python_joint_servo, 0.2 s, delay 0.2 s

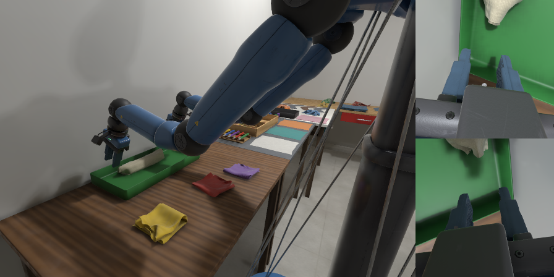R joints -5 34 67 -2 -79 -85, 710 -162 96, 36 1 -93, 93 0 36, 36. L joints -4 33 68 -2 -80 -86, 708 174 95, 36 0 -93, -93 0 -36, 36. Torso joints 678. Base. Camera -2 626 456, 50 -80 -32, -84 -54 4
right.servo_j([-0.095, 0.589, 1.169, -0.029, -1.387, -1.477])
right.gripper.move(0.036)
left.servo_j([-0.077, 0.582, 1.179, -0.031, -1.395, -1.494])
left.gripper.move(0.036)
torso.move(0.678)
base.move(0.000, 0.000, 0.000)

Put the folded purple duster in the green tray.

right.servo_j([-0.104, 0.535, 1.274, -0.049, -1.463, -1.332])
left.servo_j([-0.083, 0.542, 1.260, -0.049, -1.461, -1.363])
